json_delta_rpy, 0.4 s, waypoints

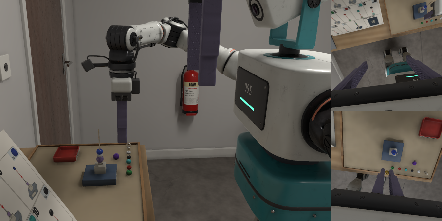R 433 -137 143, 1 0 -100, 7 -100 1, 14. L 277 126 371, 0 0 -100, 0 -100 0, 128. Base. Camera 361 628 453, -5 -95 -29, -100 5 2

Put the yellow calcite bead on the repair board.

{"right": {"position": {"x": -16.4, "y": 3.5, "z": -93.2}, "rotation": {"roll": 0.3, "pitch": 0.3, "yaw": 0.0}, "grip": 0.09}, "left": {"position": {"x": 0.3, "y": -0.1, "z": -0.3}}, "base": {"forward": -0.2, "left": 0.0, "turn_left": 0.0}}
